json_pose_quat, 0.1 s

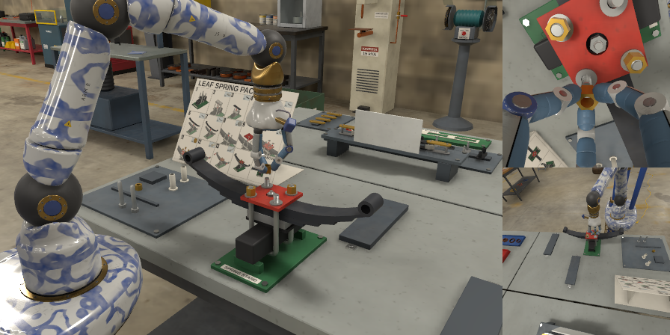R 462 -191 1063, -1 1 -100, -58 81 1, 13, tips 0 -14 146, 13 8 146, -13 7 146. Base. Camera -306 -750 1441, 73 57 -38, 61 -79 -2
{"arm": {"position": [0.462, -0.191, 1.063], "rotation": [0.002, 0.307, -0.952, -0.004], "gripper": 0.013, "thumb": [0.000, -0.014, 0.146], "index": [0.013, 0.008, 0.146], "middle": [-0.013, 0.007, 0.146]}, "base": [0.000, 0.000, 0.000]}

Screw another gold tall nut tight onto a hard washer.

{"arm": {"rotation": [0.004, 0.310, -0.951, -0.002], "gripper": 0.000, "thumb": [0.000, 0.000, 0.138], "index": [-0.006, -0.003, 0.134], "middle": [0.006, -0.004, 0.134]}}
